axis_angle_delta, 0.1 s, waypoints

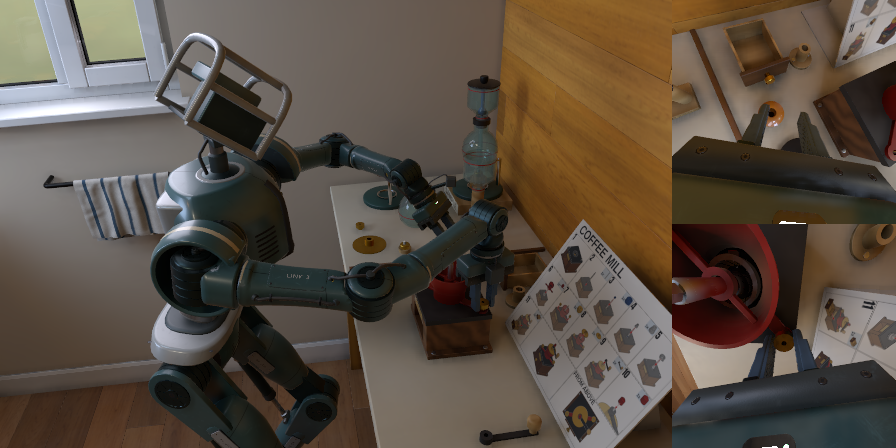R 571 -2 120, 1 0 -100, 86 51 1, 26. L 511 255 113, 59 -24 -77, -37 -93 1, 40. Base. Camera 485 -1078 933, -17 85 -50, 98 17 -6

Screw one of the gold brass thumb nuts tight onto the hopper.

right position: 0.0 0.0 0.0; rotation: 0.02 0.01 -1.00 38.4; gripper: 1.6
left position: 0.0 0.0 0.0; rotation: 0.08 -0.25 -0.96 0.4
base: 0.0 0.1 0.0
